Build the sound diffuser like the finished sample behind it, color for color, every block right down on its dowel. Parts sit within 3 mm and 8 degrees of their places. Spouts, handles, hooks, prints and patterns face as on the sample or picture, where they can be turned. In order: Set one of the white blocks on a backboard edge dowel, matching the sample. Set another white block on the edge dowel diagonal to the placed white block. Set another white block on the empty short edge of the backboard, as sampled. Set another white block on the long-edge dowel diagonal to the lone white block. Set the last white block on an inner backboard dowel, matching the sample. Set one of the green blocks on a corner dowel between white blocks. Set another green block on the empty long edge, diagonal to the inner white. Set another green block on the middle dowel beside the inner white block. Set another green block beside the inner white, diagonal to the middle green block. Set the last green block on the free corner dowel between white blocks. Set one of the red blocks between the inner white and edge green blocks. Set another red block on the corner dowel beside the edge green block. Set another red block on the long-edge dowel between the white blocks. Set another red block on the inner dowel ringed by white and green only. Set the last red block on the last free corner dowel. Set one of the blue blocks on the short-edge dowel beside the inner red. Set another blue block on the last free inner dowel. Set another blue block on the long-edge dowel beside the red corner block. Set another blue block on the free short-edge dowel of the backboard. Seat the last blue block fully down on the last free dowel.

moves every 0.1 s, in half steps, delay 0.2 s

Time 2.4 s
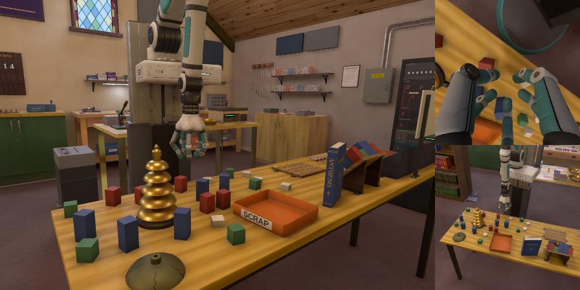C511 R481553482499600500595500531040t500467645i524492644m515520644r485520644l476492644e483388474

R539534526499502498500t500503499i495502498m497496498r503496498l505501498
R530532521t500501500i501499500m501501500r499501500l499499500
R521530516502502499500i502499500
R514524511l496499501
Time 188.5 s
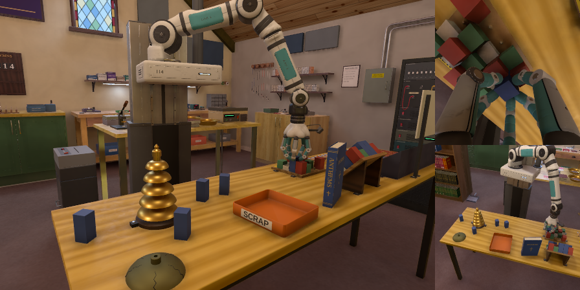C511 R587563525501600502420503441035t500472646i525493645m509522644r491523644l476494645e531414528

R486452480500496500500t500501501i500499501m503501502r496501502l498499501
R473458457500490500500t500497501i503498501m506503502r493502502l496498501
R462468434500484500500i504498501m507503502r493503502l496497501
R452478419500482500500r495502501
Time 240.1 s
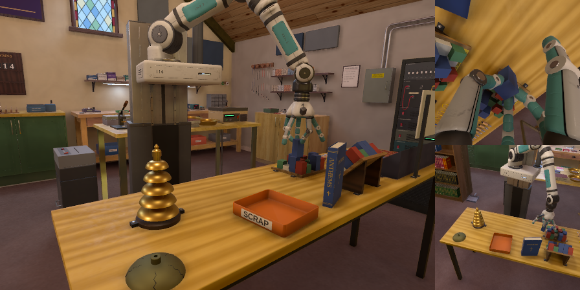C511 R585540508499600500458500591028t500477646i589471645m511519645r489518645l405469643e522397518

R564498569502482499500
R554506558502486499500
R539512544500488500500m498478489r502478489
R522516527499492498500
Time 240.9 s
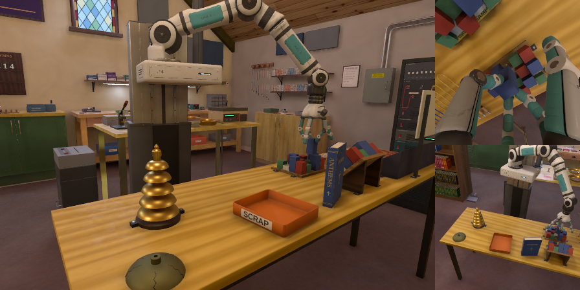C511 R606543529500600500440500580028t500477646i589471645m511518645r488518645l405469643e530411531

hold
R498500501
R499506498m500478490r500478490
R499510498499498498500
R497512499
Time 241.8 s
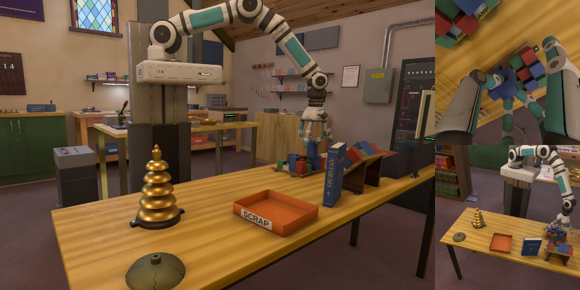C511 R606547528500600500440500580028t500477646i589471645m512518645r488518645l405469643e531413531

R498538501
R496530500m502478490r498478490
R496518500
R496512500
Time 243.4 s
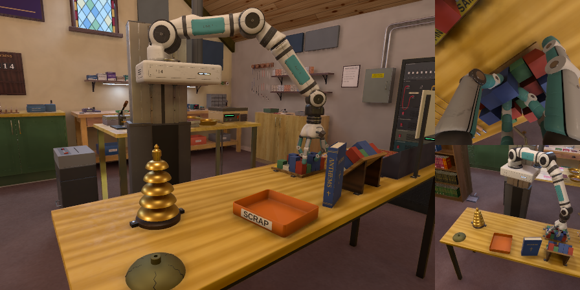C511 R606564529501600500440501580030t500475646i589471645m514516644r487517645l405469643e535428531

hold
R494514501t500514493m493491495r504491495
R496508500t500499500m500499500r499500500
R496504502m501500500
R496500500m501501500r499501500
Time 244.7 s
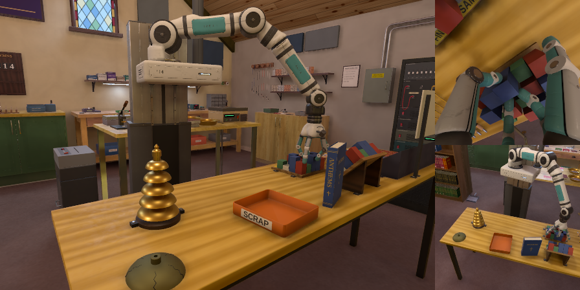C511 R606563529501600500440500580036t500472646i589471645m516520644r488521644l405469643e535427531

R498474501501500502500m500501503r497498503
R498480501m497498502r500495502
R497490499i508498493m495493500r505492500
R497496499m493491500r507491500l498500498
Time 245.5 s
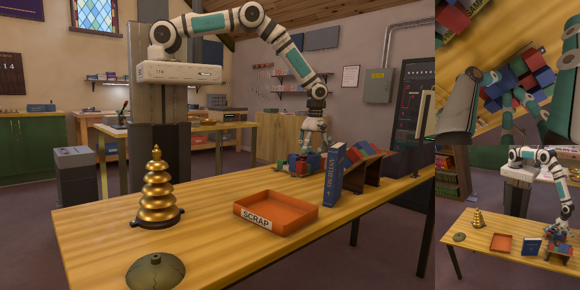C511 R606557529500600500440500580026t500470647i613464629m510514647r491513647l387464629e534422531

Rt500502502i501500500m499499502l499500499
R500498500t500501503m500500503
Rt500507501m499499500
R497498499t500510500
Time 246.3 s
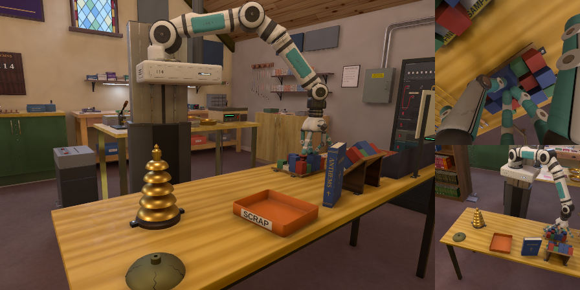C511 R607557528500600500440500580010t500485647i613464629m508510647r493509647l391465632e534422531

R496522500t500501501i500499500m499501501r500501501l496498496
R495526498t500497503i501499499r499506503l496498496
R493528499m502508505r499508505
R489532501t500498500m500504502r501504502
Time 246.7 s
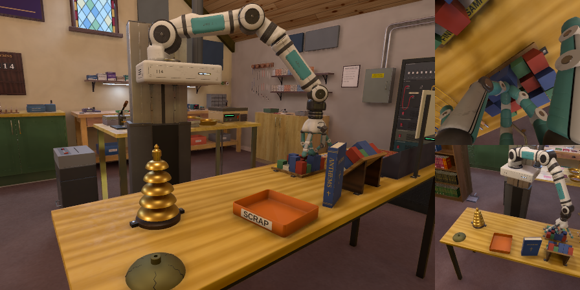C511 R607559529500600500440500580000t500492644i610464632m506503643r494502643l391464633e534424531

R489534501t500502499i497501502m498501501r503501501l501500501
Rt500504498i494502505m497500500r504500500l505502504
Rt500506497i494502505m496498499r505499499l507503506
Rt500507496i494502505m495498498r505498498l507502505
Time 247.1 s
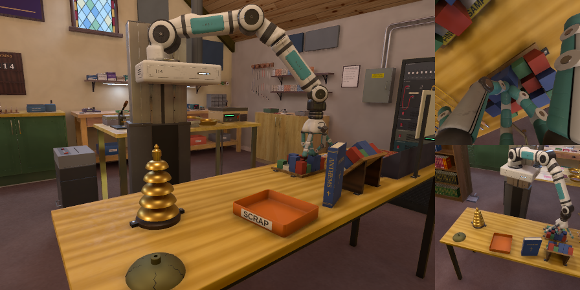C511 R607559528501600500440500580000t500491644i612463630m506503643r494503643l389464631e534425531

R489528501t500505497i494502505m495499499l506502505
R489516501i494502505r504499499l506502504
R492502502i495502504l506502504
R496490500t500499500i500501500m499504501r501504501l501500500
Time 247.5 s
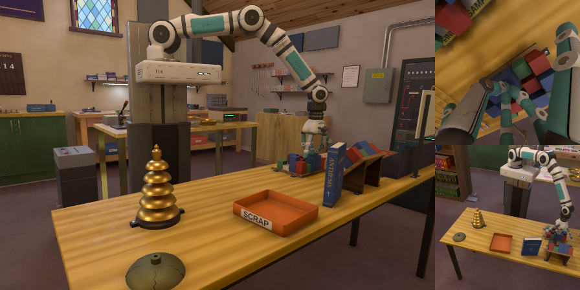C511 R607560528501600500440500580000t500493643i605466636m506503643r495502643l397466637e535425531

R497478499t500487502i507498494m506513503r494514503l491497493
R498466501t500484501i510497492m509517502r493514501l488496491
R498458501t500481502i510496491m510517502r490517502l488496491
R496448502
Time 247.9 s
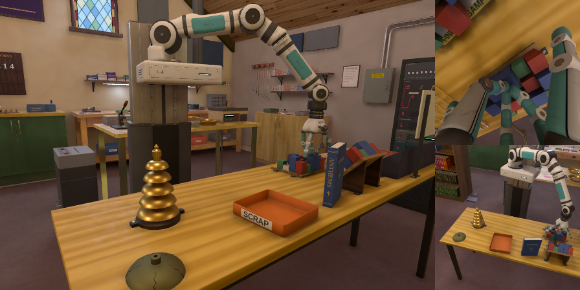C511 R607558528500600500440500580004t500490644i602467638m507507645r493507645l399467639e534423531

R498434501t500499502m501502501r498503502
R498426501t500500501m501501501r499502501l498500498
R498424501t500497500m502503500r498503500
R498432501t500491500m505507500r495507500
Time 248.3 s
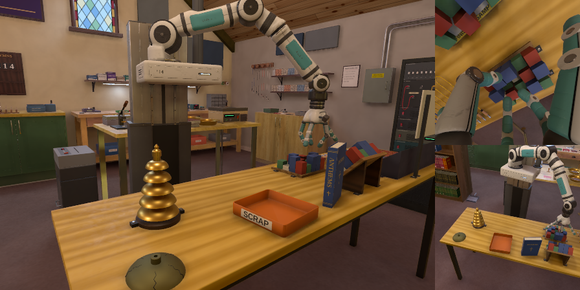C511 R607547528500600500440500580039t500472646i612463629m516522647r484522647l389464631e532414531

R496446500r495507500l497499497
R497462499t500495500
R498476501
Rl498499498
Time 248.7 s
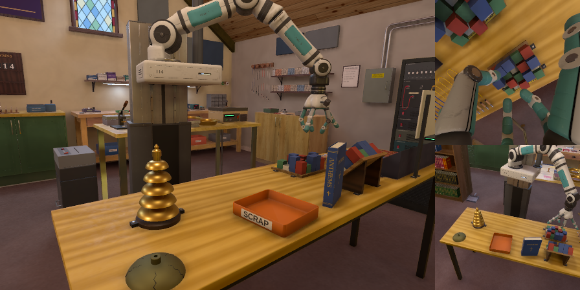C511 R607532528500600500440500580050t500466647i612463629m519527647r481526647l389464631e528405531

R498496501
hold
hold
R496510500t500504500m497497500r503496500
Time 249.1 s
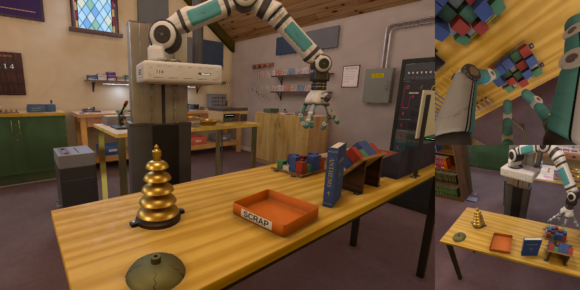C511 R607529528500600500440500580055t500465647i612463629m521528647r479529647l387463629e527403531

R496526500t500507500m495494500r505494500
R497540499t500510500m494491500r506491500
R497548499t500511500m493490500r507491500
R497552499t500511500m493490500r507490500
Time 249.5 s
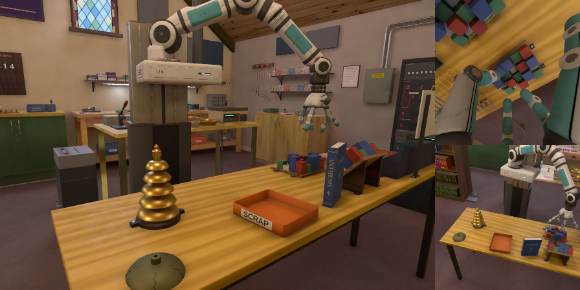C511 R607533528500600500440500580046t500469647i612463629m518525647r482525647l387463629e528405531

R498552501t500511500m493490499r507490499
R497550499t500511500m496494499
R497548499t500506500m496495499r504495499
R497542499t500502499m499499499r501499499
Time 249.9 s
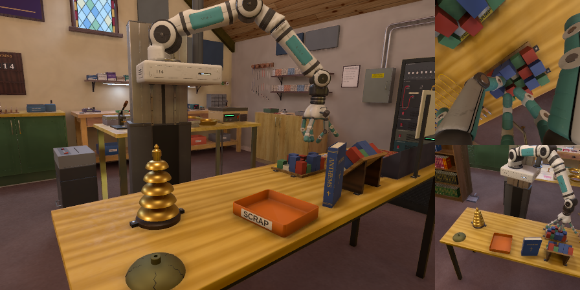C511 R607545528500600500440499580019t500483647i612463629m510514647r490514647l387463629e531413531

R498536501t500506496i499501501m496494497r504495497l502500501
R496528500t500502500i501500500m499499500r501499500l501500500
R496522500t500501500
R498514501t500506497i498501502m496496497r503496497l499500499
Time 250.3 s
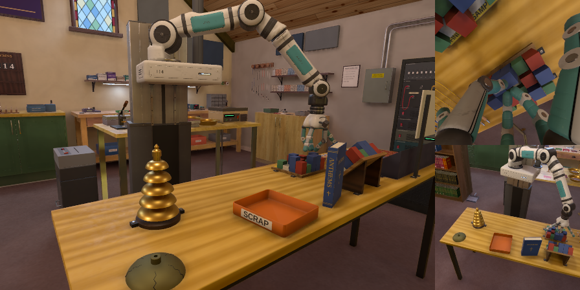C511 R607555528500600500440499580007t500490645i612463629m507510645r493510645l389464630e533420531

R498512501t500514491i494502505m491489492r508489492l501501501
R498512501t500498501i499500500m500501500r500501500l496499496
R496512502t500499500i500500501m498499499r502499499l496499497
R495512503t500496502i496501503m500502501r501502501l499500499
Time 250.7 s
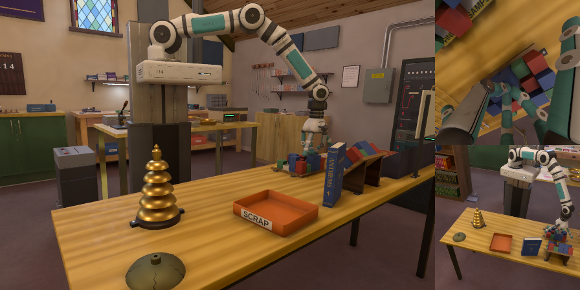C511 R607559528500600500440500580000t500495642i609464632m506506644r493506644l393465634e534424531

R490514503t500501500i496501503m498500500r502500500
R490518503t500506497i495502504m496497498r505497498l503501502
R487522502t500512493i495502504m493493495r508493495l506502505
R487526502i494502504m493494495r507494495l506502505
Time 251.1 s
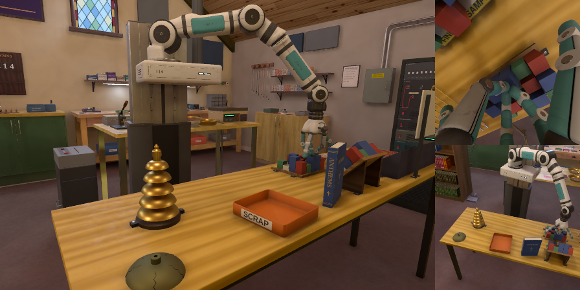C511 R607559528501600500440500580001t500492644i607465634m506505643r493505643l392465634e534425531

R487528502t500509494i494502504m494495496l506502505
Rt500508495i494502504m494496497r506496497l506502504
Ri495502504l504501502
Ri495502503
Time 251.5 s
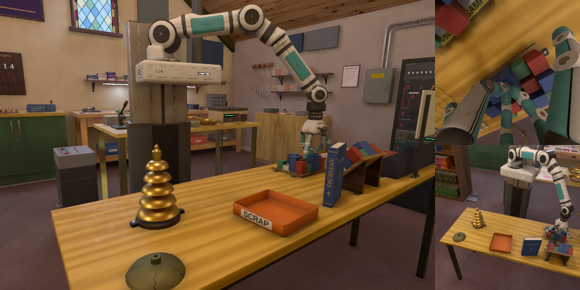C511 R607560528501600500440500580000t500495643i601467638m506504642r494504642l398467639e534425531

Ri494502504l504501502
Ri493502504l506502503
R487528502
R486528502i496501502l506502503
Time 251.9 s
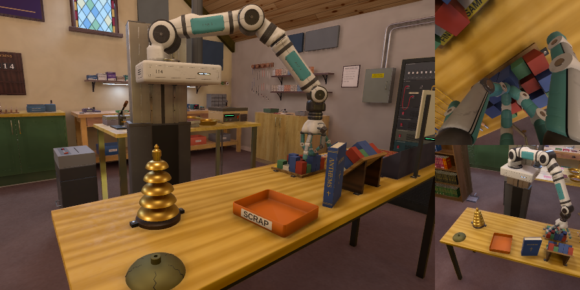C511 R607560528501600500440500580000t500495643i594470642m506504643r494504643l403469641e534425531

R486526502
R486526502
hold
hold
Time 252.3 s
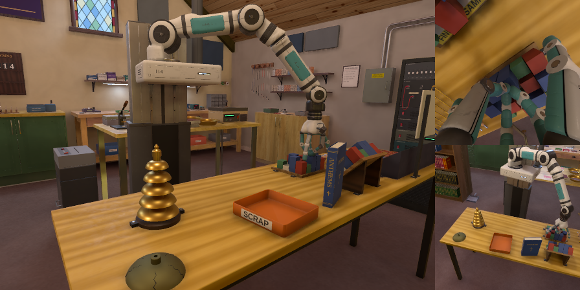C511 R606560529501600500440500580000t500495643i590471645m506505643r494505643l409471644e534425531

R489514501
R494502501t500507496
R496492500t500500498i505498497m498501499r502501499l495498497
R497480499t500487502i515495491m506511502r494512502l485495491
R500468500t500479503i517494489m508515502r489518503l483494489
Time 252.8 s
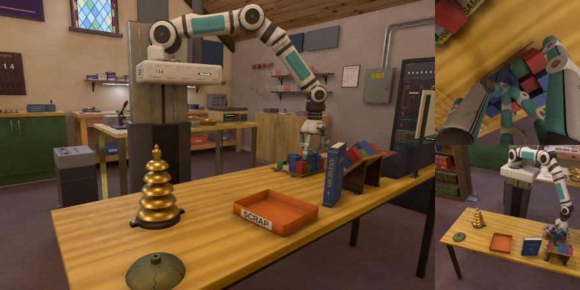C511 R606560529500600500440500580000t500494643i590471645m506505643r494505643l410471645e534424531

R498460501t500479504i515495489m509516503r490516503
R496448502i511497491m508512502r493511502l489496491
R498434501t500499501m502503502r499502501
R498426501t500499500m502503500r499502500
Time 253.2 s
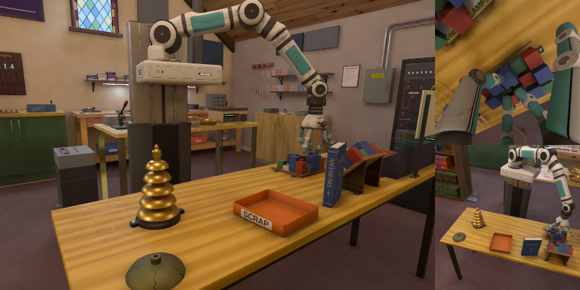C511 R606553529500600500440500580034t500474646i607465634m514519646r485520646l394465634e533420531

R496426502t500496500i502499498m503504500r498504500
R496434502t500492500m505507500r495507500
R498446501t500493500
R497462499
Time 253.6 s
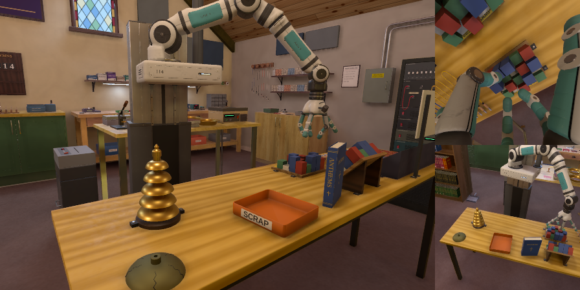C511 R606537529500600500440500580043t500470647i612464629m517524646r483524646l388463629e529408531

R500476500
R498488501
hold
hold
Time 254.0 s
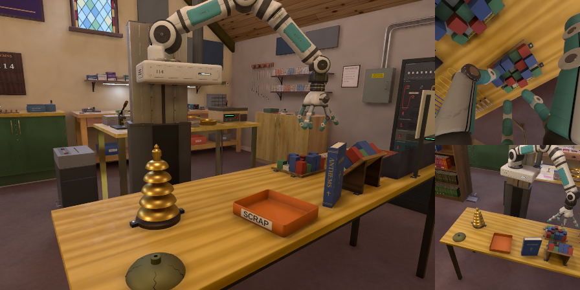C511 R606530529500600500440500580055t500465647i613463629m521528647r479529647l387463629e527403531

hold
hold
hold
hold
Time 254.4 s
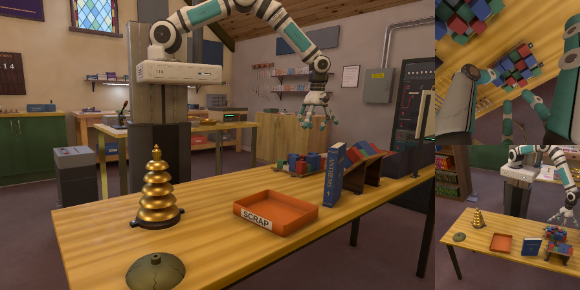C511 R606530529500600500440500580055t500465647i613463629m521529647r479529647l387463629e527403531

hold
hold
hold
hold
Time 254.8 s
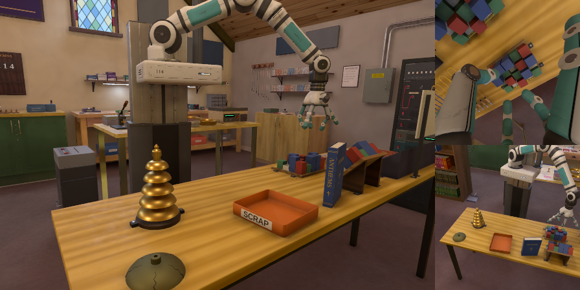C511 R606530529500600500440500580055t500465647i613463629m521529647r479529647l387463629e527403531

done
